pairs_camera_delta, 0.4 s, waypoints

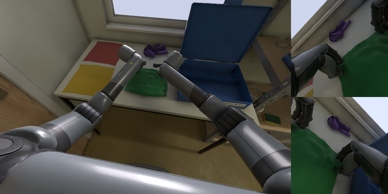R 129 -150 802, 0 55 83, 10 -83 55, 22, tips 16 25 123, 25 64 125, 6 63 124, -14 64 121. L -53 -184 824, 0 55 84, -23 81 -54, 19, tips 17 -28 124, 25 -63 125, 6 -63 125, -14 -65 121. Base. Head 10 56. Camera 1397, 0 -56 -83

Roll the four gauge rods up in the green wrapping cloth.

R: position x=+1 y=+5 z=+4 rotation rx=+0.0 ry=+0.1 rz=+0.0 grip=-13 thumb thumb_x=+1 thumb_y=+6 thumb_z=+0 index index_x=+0 index_y=-8 index_z=+0 middle middle_x=+0 middle_y=-8 middle_z=+0 ring ring_x=+0 ring_y=-8 ring_z=+0 | L: position x=-1 y=+5 z=+3 rotation rx=-0.5 ry=-0.2 rz=+0.1 grip=-16 thumb thumb_x=+0 thumb_y=-8 thumb_z=+0 index index_x=-1 index_y=+10 index_z=+0 middle middle_x=+0 middle_y=+9 middle_z=+0 ring ring_x=+0 ring_y=+6 ring_z=+0 | base forward=+0 left=+0 turn_left=+0.0
